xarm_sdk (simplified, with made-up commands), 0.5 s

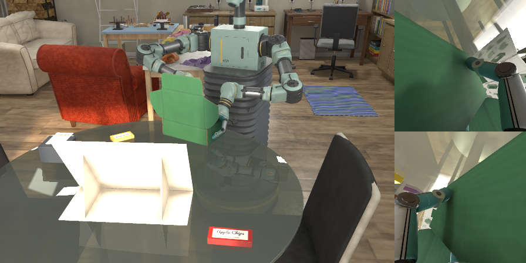R 549 -142 33, 66 -2 -75, 3 100 0, 8, tips 0 -22 144, -2 1 142, -11 0 140. L 582 77 31, 69 -13 -71, 20 98 1, 5, tips 0 17 146, 6 -4 146, -6 -3 146. Base. Camera 2006 713 762, -82 -40 -41, -44 90 -2
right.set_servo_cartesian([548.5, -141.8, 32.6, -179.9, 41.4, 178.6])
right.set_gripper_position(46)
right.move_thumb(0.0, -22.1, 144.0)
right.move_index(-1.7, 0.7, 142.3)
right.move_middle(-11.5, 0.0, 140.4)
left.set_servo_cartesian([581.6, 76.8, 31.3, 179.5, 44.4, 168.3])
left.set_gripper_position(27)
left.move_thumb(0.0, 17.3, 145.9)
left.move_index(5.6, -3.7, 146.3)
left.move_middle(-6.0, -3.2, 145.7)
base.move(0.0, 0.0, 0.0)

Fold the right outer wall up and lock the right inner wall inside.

right.set_servo_cartesian([549.9, -142.0, 28.7, -180.1, 42.3, 178.1])
right.set_gripper_position(88)
right.move_thumb(0.0, -1.3, 133.2)
right.move_index(-25.7, -14.8, 117.8)
right.move_middle(13.1, -7.2, 125.2)
left.set_servo_cartesian([580.7, 76.8, 13.8, 180.0, 47.8, 168.9])
left.set_gripper_position(0)
left.move_thumb(0.0, 7.8, 141.5)
left.move_index(-6.7, 4.3, 137.7)
left.move_middle(6.8, 4.2, 137.4)
